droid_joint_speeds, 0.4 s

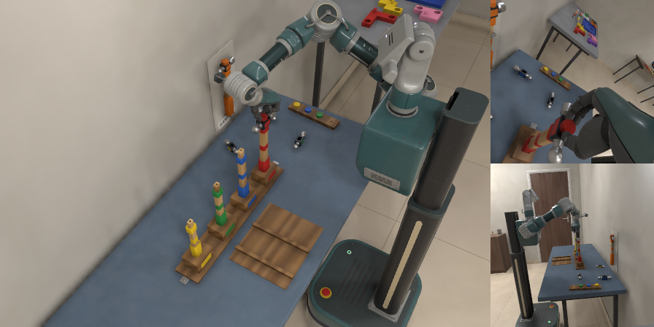R joints 118 -1 -109 85 -63 114 -6, 453 50 311, 0 -4 -100, -11 -99 4, 17, tips 15 33 123, 23 65 125, 6 65 124, -10 40 63, -21 39 56. Torso joints 616. Base. Camera -137 971 1304, 39 -54 -74, -83 -55 -4

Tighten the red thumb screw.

[-0.07, -0.02, -0.15, -0.46, 0.68, 0.03, 0.97, 0.98, -0.001, -0.001, 0.003, 0.000, -0.001, -0.001, 0.001, -0.001, 0.001, 0.000, 0.000, -0.006, -0.001, 0.000, -0.004, -0.002, 0.000, 0.000, 0.000]
